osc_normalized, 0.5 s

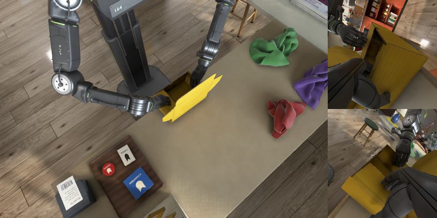R 431 -124 81, 1 2 -100, -2 100 2, 67, tips 13 -2 105, 17 81 105, 3 75 105, -10 81 102, -23 81 89. L 453 113 37, 44 -11 -89, -1 99 -13, 16, tips 12 -29 101, 17 -56 104, 3 -59 104, -10 -65 102, -23 -66 92. Base. Camera 773 -298 944, -33 19 -92, 61 79 -6

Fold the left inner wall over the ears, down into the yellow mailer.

[0.000, -0.003, 0.000, 0.000, 0.000, 0.000, -0.66, 0.000, 0.000, 0.000, 0.000, 0.000, 0.000, 0.000, 0.029, 0.006, 0.000, 0.000, 0.000, 0.000, 0.000, 0.000, 0.022, 0.043, -0.039, 0.023, -0.042, -0.003, 0.77, -0.009, 0.061, 0.031, 0.001, -0.021, 0.014, 0.000, 0.010, 0.006, 0.000, 0.039, 0.001, -0.001, 0.042, 0.001, 0.000, 0.000, 0.000]
